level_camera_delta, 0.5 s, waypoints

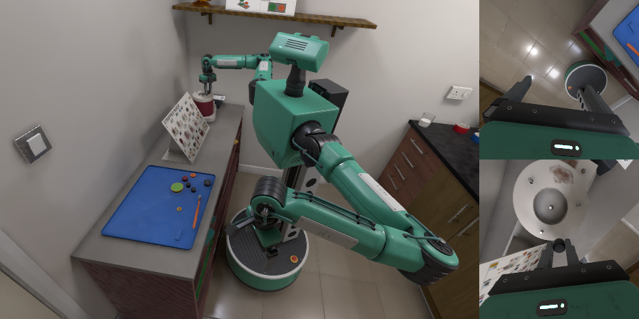R -180 663 1560, 0 100 -1, 82 0 58, 24. L 90 586 341, 0 100 0, -37 0 93, 110. Base. Camera 900, 4 63 77, 100 -7 0

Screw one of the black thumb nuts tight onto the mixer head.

R503510582501508499476 L500500500 B500500500
